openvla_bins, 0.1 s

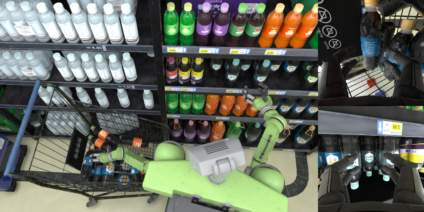R 502 -92 1472, -20 -71 68, -97 22 -6, 60, tips 19 -38 147, 18 38 146, -18 37 147, -18 -37 146. L -434 379 1858, -80 32 50, 60 45 66, 69, tips 19 43 147, 18 -43 146, -18 -43 147, -18 43 147. Base. Camera 2432, -5 -46 -88

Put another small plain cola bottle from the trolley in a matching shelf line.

128 128 128 128 128 128 120 128 128 128 128 128 128 128 128 128 128 128 128 121 131 132 128 128 128 141 128 128 128 128 128 128 128 128 128 128 128 128 128 128 128
